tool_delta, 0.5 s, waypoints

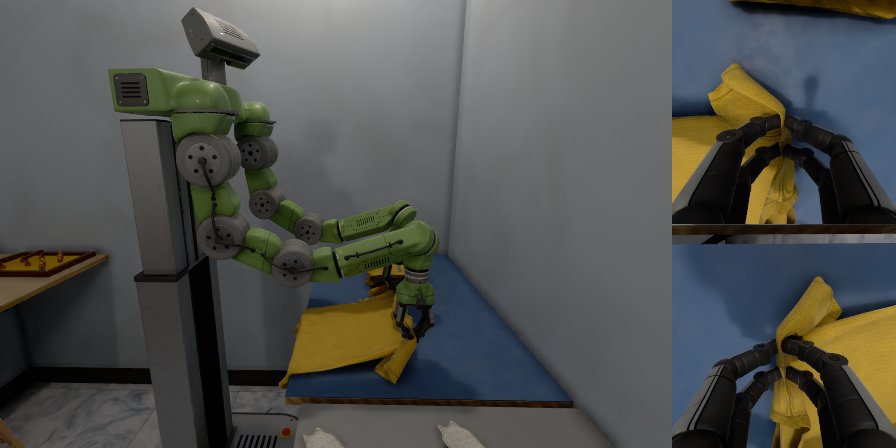R 190 486 783, -4 100 0, -100 -4 3, 0, tips 18 -9 146, 18 3 144, -18 7 147, -18 -9 147. L 200 487 1068, -4 100 1, 100 4 -4, 0, tips 18 6 145, 18 -9 146, -18 -6 147, -18 6 143. Base. Camera 563, 0 24 97, 100 1 0

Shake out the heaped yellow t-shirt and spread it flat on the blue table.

R500462527485500500500t500546462i500448445m500444439r500557437 L500538528515499500500t500458464i500555442m500554440r500450450 B500500500
